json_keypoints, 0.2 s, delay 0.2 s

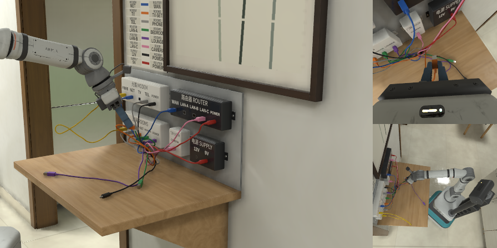R 479 312 180, 50 11 -86, 23 -97 1, 14. Base. Camera 754 -1305 564, -6 97 -23, 100 6 0
{"arm": {"points": [419.9, 298.8, 283.5, 475.5, 328.6, 180.0, 483.3, 295.7, 180.2]}, "base": [0.0, 0.0, 0.000]}

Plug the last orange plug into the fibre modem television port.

{"arm": {"points": [370.8, 372.8, 311.5, 433.5, 412.9, 216.8, 441.9, 394.8, 216.8]}}
